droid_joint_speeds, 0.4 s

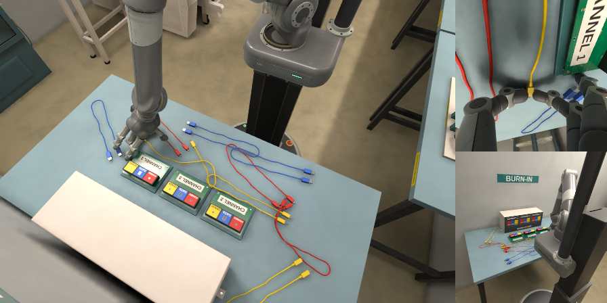R joints 41 52 3 114 -111 19 74, 449 -386 13, 9 -37 -93, 96 -20 18, 7, tips 0 -17 159, 30 94 177, 0 13 161, -30 94 176. Torso joints 902. Base. Camera 778 136 839, -44 -20 -87, -43 90 1

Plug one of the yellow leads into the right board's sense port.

[0.00, 0.00, 0.00, 0.00, 0.00, 0.00, 0.00, 0.83, 0.000, -0.013, -0.005, 0.000, 0.043, -0.025, 0.000, 0.025, -0.004, 0.000, 0.042, -0.022, 0.000, 0.000, 0.000, 0.000]
